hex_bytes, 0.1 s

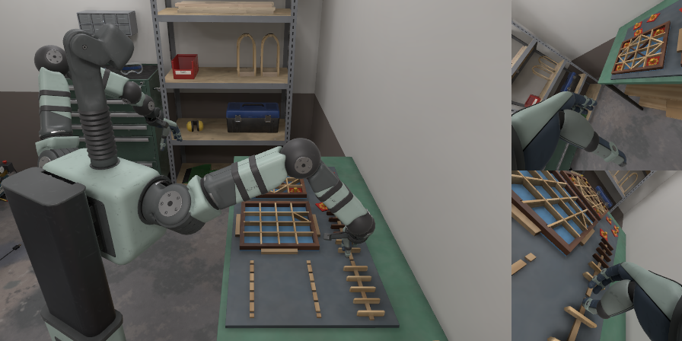R 286 762 870, 2 100 -1, 15 0 99, 16, tips 12 25 104, 20 54 105, 5 54 105, -8 34 55. L -312 581 1255, 0 100 0, -49 0 -87, 81, tips 13 10 103, 18 -89 104, 3 -89 105, -11 -90 102. Base. Camera 834, 0 48 88, 100 -1 0

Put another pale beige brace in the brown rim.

78F73782A7F3808775CB7800800800800800800800800800800800800800800800800800800000800800800800800800800800800800800800800800800
